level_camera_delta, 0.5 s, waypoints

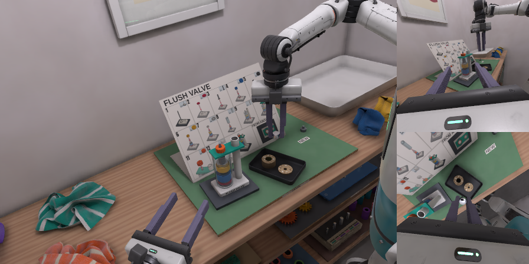R 160 501 700, 0 100 0, 97 0 -25, 22. L -103 507 465, 41 0 91, 91 0 -41, 75. Base. Camera 682, -9 55 83, 99 15 0

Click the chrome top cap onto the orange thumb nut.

R371443468500480500479 L500500500 B500500500
